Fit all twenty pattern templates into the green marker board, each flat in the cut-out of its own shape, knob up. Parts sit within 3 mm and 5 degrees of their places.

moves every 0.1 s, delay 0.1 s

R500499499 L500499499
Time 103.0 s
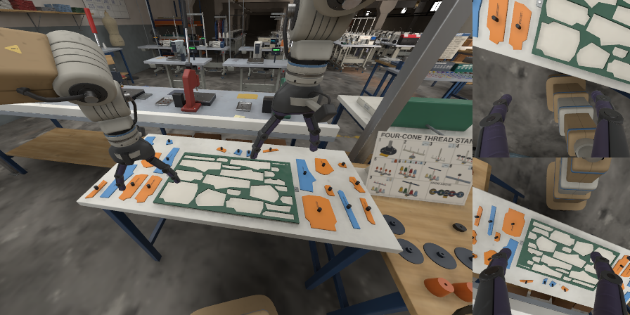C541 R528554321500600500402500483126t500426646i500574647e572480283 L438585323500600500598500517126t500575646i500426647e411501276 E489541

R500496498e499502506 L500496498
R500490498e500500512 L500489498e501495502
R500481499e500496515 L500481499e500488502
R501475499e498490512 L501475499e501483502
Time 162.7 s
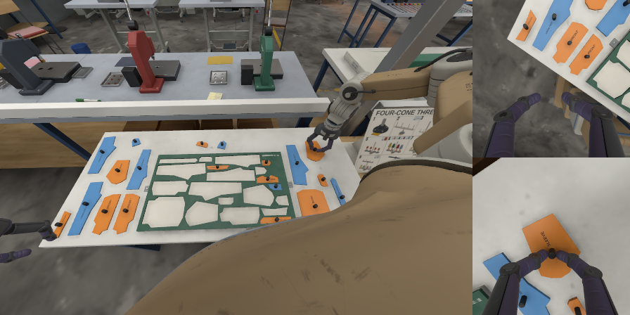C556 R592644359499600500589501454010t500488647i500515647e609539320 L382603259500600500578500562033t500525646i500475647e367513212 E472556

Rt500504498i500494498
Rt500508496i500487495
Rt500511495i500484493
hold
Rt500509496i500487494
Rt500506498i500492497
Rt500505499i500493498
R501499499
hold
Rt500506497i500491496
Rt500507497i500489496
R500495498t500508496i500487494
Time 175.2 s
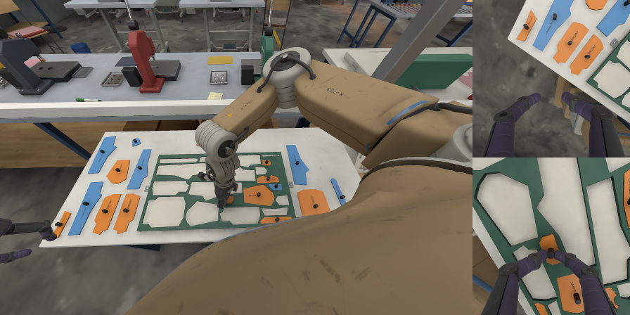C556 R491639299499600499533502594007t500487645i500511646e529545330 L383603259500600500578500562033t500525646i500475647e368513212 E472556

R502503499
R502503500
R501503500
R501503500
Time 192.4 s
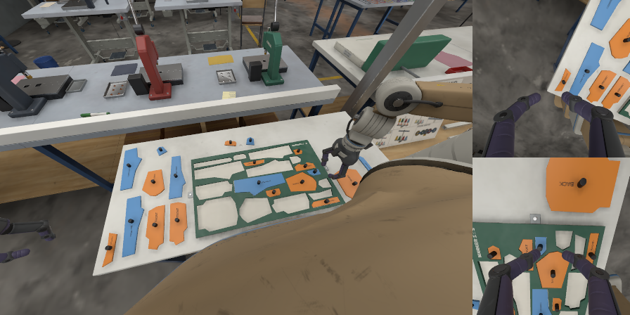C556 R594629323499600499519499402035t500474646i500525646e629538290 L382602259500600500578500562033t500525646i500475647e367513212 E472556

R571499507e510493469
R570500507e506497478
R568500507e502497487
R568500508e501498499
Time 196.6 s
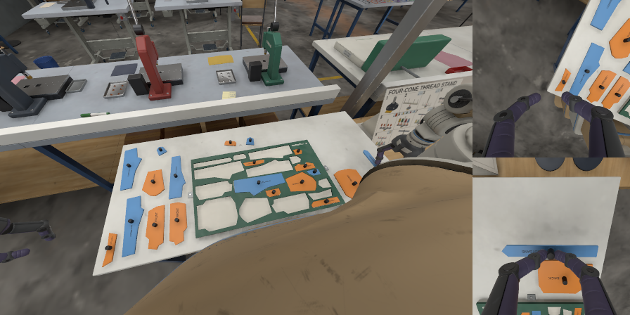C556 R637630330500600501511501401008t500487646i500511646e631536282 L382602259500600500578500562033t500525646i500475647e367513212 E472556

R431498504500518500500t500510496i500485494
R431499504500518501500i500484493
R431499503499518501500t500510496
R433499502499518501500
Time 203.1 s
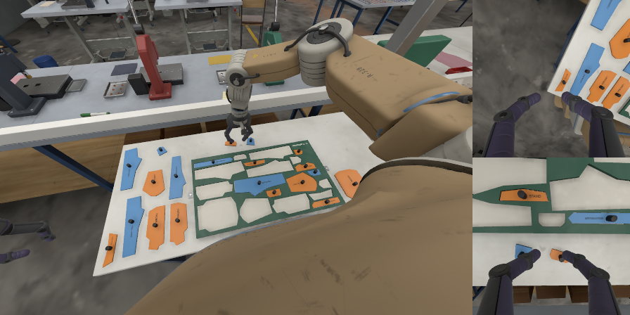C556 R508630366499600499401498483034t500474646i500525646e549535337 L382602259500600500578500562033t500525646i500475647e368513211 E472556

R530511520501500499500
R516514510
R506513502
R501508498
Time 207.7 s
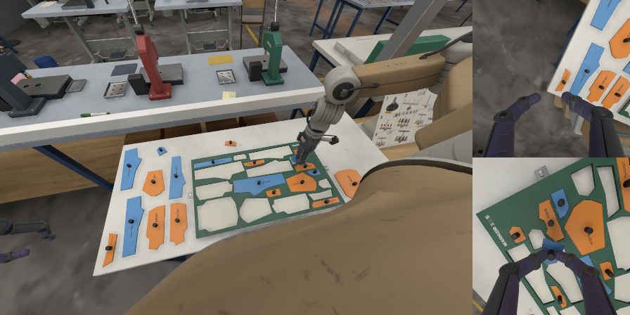C556 R569630333499600501490500401008t500487645i500512646e613534316 L382603259500600500578500562033t500525646i500475647e367513212 E472556

R553500456499461499500
R551501459499462499500
R537509471500473499500e521504458
R520518484500485499500e507500483
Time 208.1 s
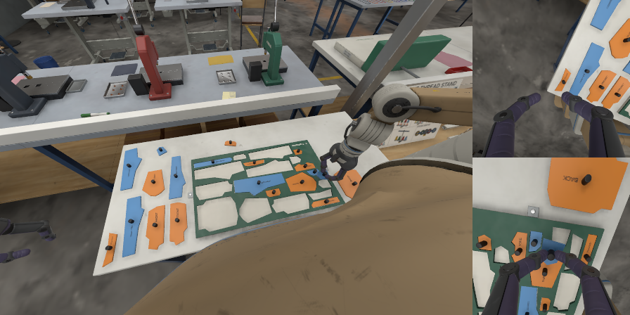C556 R588632317499600500539500408008t500487645i500512646e628538292 L382602259500600500578500562033t500525646i500475647e367513212 E472556

R508520494e500500501
R502515499e497499507
R501508498
hold
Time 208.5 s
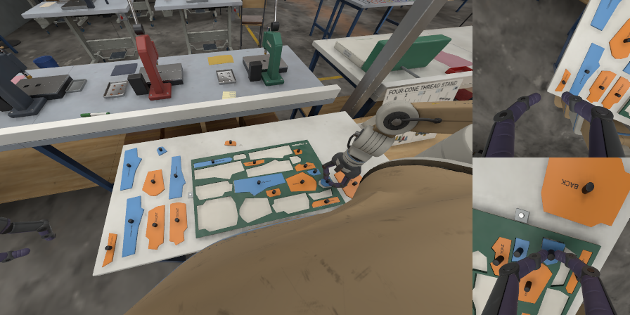C556 R590639316500600499544499410008t500487645i500512646e628538293 L382602259500600500578500562033t500525646i500475647e367512212 E472556

hold
hold
hold
R499499499500499500500
R499499500501499500500
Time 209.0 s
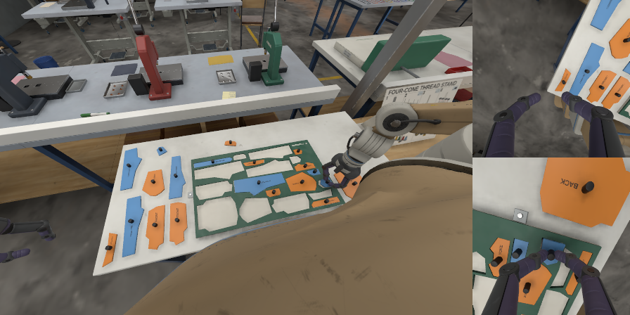C556 R590639316500600500544500410008t500487645i500512646e628538293 L382602259500600500578500562033t500525646i500475647e367513212 E472556

R498500500502500500500
R498501500502501500500
R499501499
R500502499501500500500
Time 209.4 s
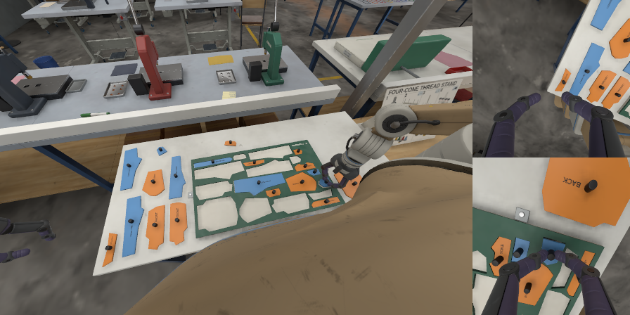C556 R590639316500600501544501410008t500487645i500512646e628538293 L382602259500600500578500562033t500525646i500475647e367513212 E472556

R500503499
R500503499
R499502499
R500501499
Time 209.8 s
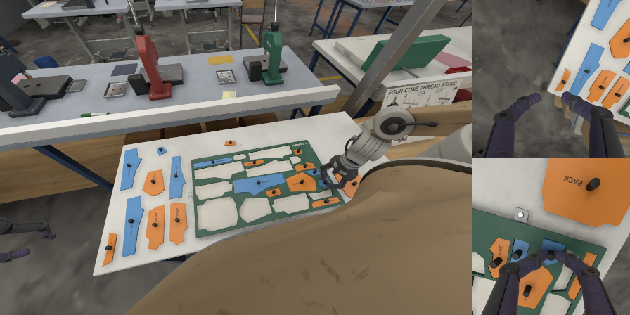C556 R590641316500600502544502410008t500487645i500512646e627538294 L382602259500600500578500562033t500525646i500475647e367513212 E472556

hold
Ri500487495
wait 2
Rt500505498i500493497
R500498499t500499500i500499500
R500496499t500498500i500502500
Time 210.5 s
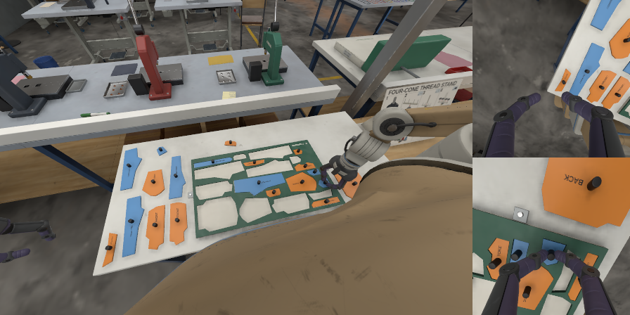C556 R590641316500600502544502410008t500487646i500512646e628538294 L382602259500600500578500562033t500525646i500475647e367513212 E472556

R500494499t500496500i500504500
R500489499t500490500i500511500
R501483499t500489500i500512500
R505476499t500492500i500509500e505494489
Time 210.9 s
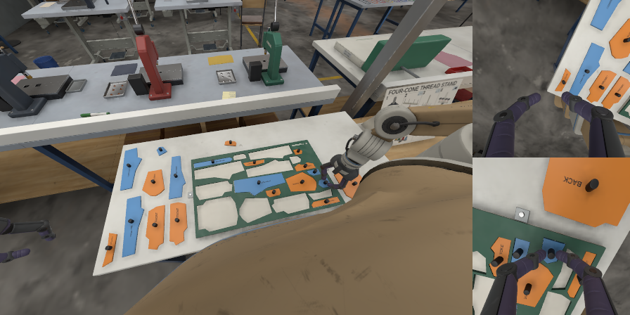C556 R590638316500600502544502410022t500480646i500519646e629538291 L382602259500600500578500562033t500525646i500475647e367513212 E472556

R513473499e506493482
R530482498e508496470
R546492498499500500500e509498463
R555498498498500500500e506498467
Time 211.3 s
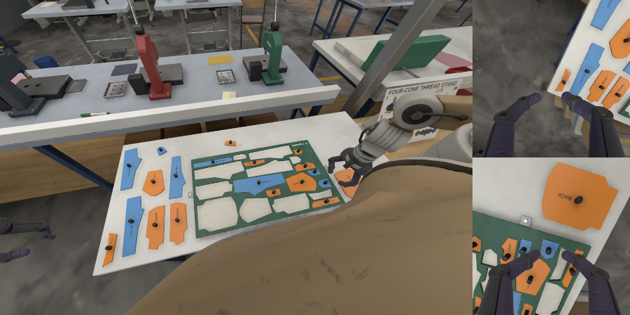C556 R598630316500600502544502410034t500474646i500525646e632535279 L382602259500600500578500562033t500525646i500475647e367512212 E472556

R554500499e504497476
R541506499e503499488
R526512499e500502497
R512514499500500499500
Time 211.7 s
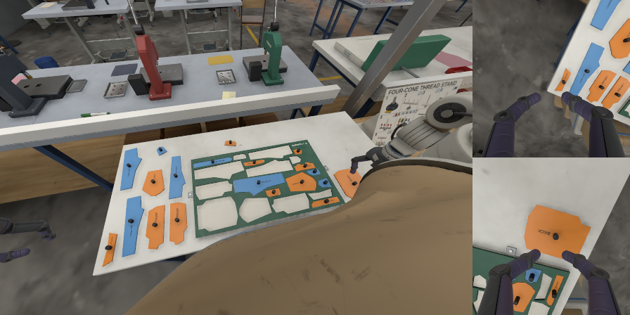C556 R618632316499600500544500410034t500474646i500525646e633535272 L382602260500600500578500562033t500525646i500475647e367513212 E472556

R504512498
R500506498
hold
hold
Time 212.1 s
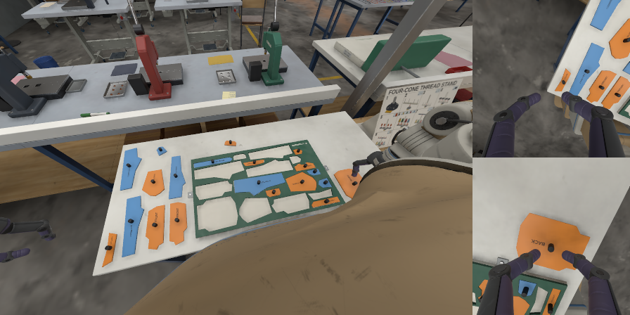C556 R620636315500600500544500410034t500474646i500525646e633536273 L382602259500600500578500562033t500525646i500475647e367512212 E472556

hold
hold
hold
R498499500
hold
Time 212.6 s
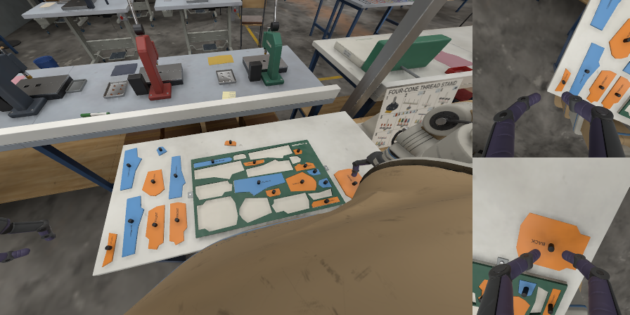C556 R619636316500600500544500410034t500474646i500525646e633536273 L382602260500600500578500562033t500525646i500475647e367512212 E472556

hold
hold
R500505498t500504500i500496500
R500511498
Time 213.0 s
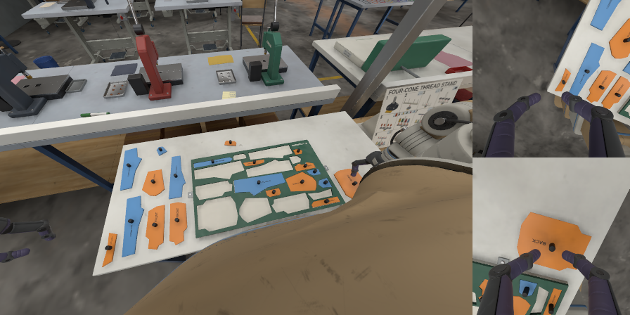C556 R619637316500600500544500410033t500475646i500525646e633536274 L382602260500600500578500562033t500525646i500475647e367512212 E472556

R499513499t500504500
R499512499t500504500i500496500
R500508499t500504500i500496500
R500503499t500504500i500496500
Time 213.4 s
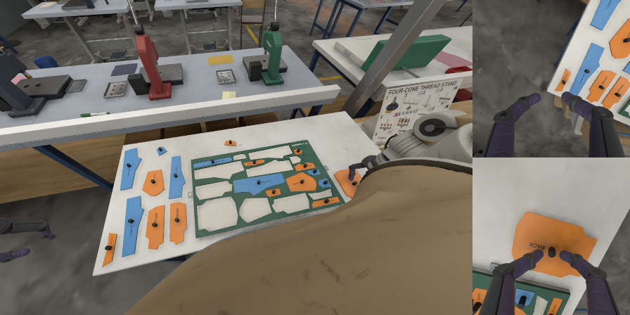C556 R619643316500600500544500410023t500481646i500520646e632537277 L382602259500600500578500562033t500525646i500475647e367512212 E472556

Rt500504500i500496500
Rt500504500i500496500
Rt500504500i500496500
Rt500504500i500496500
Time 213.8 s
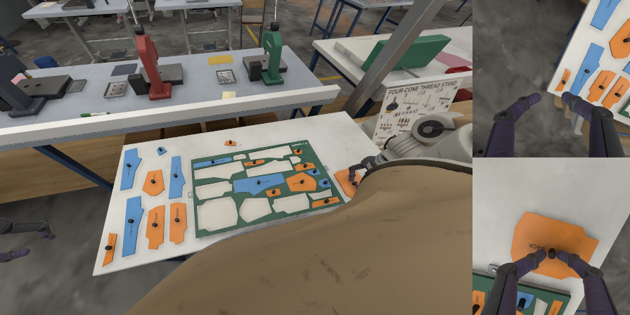C556 R619643316500600500544500410013t500485646i500515646e632537277 L382602259500600500578500562033t500525646i500475647e367512212 E472556

Rt500504500i500496500
Rt500504500i500501500
Rt500502499i500496498
Rt500505497i500490496
R500498498t500508496i500483493
R500490499t500509496
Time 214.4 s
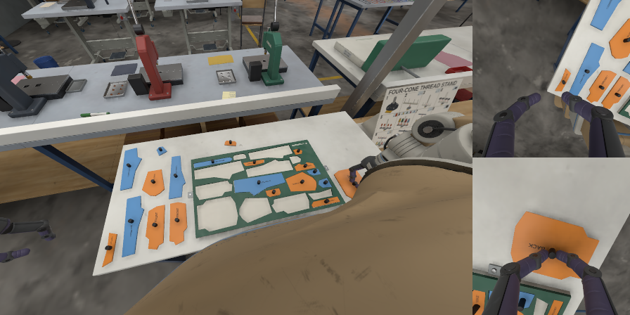C556 R619643316500600500544500410009t500488645i500513646e632537277 L382602259500600500578500562033t500525646i500475647e367512212 E472556

R499481499t500510496
R496471499500501500500e502497490
R489467500500503500500e502497493
R468474504500510500500e499500509
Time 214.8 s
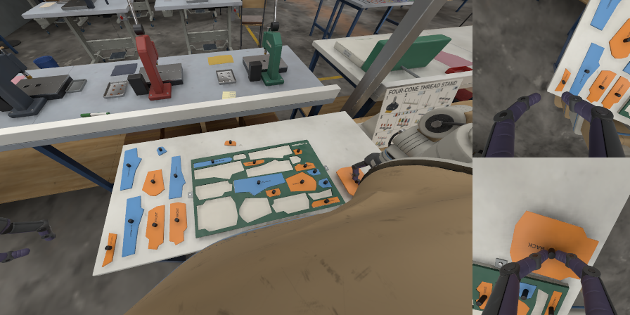C556 R617633316500600500542500409007t500488645i500512646e633535272 L382602259500600500578500562033t500525646i500475647e367512212 E472556

R447488507500516500500e495503531
R435495508499520500500e490506547
R434498506499520500500
R433498503500521501500
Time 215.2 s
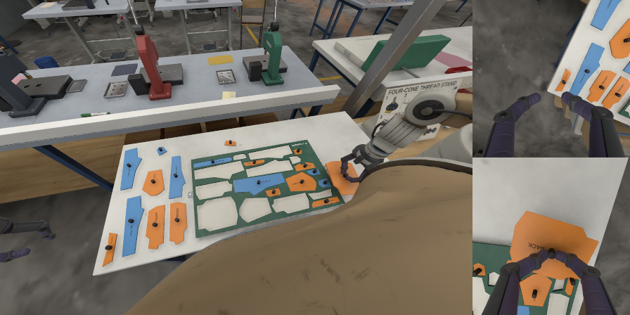C556 R596630319501600500521500402007t500488645i500512646e629537289 L382602260500600500578500562033t500525646i500475647e367512212 E472556

R434498499500522501500
R433498496500522501500
R432499494500522501500
R434499491499522501500
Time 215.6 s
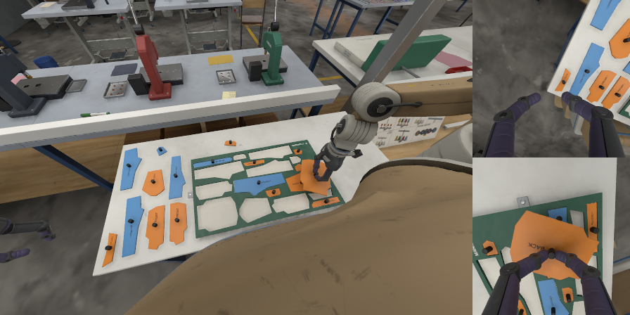C556 R569630319501600500491500400007t500488645i500512646e612538316 L382602259500600500578500562033t500525646i500475647e367512212 E472556

R434498488499522501500e427503552
R435498485500522501500e419496544
R436498483500522501500e415494532
R436498480500522500500e414497522
